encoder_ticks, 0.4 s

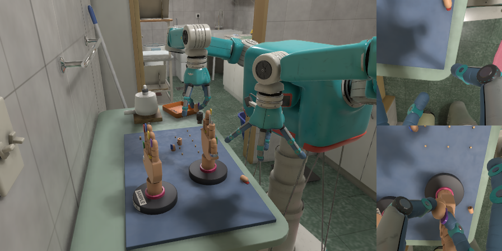R joints 100 34 -67 96 103 -97 -40, 409 -38 226, 0 0 -100, -57 82 0, 12, tips 0 -13 122, 75 0 122, 0 12 122, -76 0 121. L joints 107 74 -90 130 -72 77 -66, 349 228 180, 0 1 -100, -77 -64 -1, 42, tips 0 28 123, 96 0 108, 0 -27 123, -93 0 112. Torso joints 390. Base. Camera 767 699 526, -37 -83 -41, -91 41 -1
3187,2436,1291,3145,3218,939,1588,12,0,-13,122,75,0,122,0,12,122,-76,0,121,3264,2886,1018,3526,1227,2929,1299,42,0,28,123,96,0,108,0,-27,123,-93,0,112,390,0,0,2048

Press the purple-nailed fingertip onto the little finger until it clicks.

3250,2384,1323,3061,3255,891,1392,0,0,5,111,75,0,122,0,-13,105,-76,0,121,3258,2886,1026,3526,1227,2933,1100,42,0,28,123,96,0,109,0,-27,123,-96,0,108,390,0,0,2048
